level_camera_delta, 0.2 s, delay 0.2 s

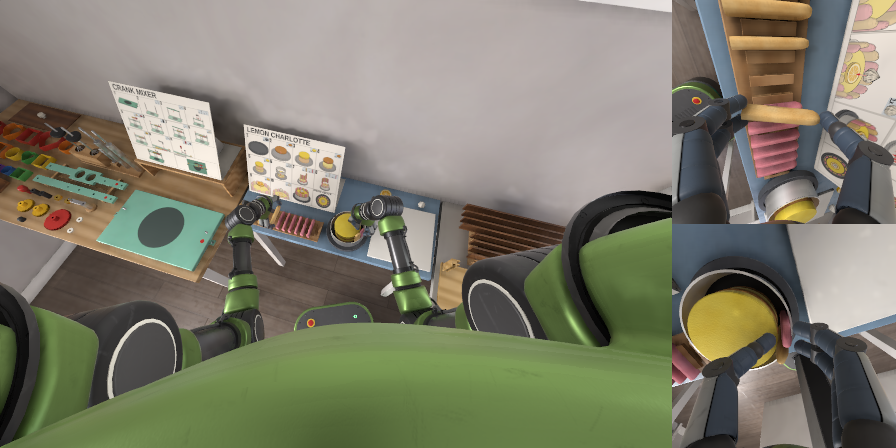R 102 831 361, 6 100 -2, 88 -6 -48, 19, tips 0 -18 146, 12 18 147, -12 18 146. L -257 863 443, 11 96 25, 35 -28 89, 79, tips 0 48 145, 12 -48 147, -12 -48 146. Base. Camera 933, 0 91 42, 100 0 0

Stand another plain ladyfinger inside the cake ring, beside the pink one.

R434443529501511503513t500493500i500507500m500506500 L579449467565518467485t500496500i500503500m500502500 B500500500
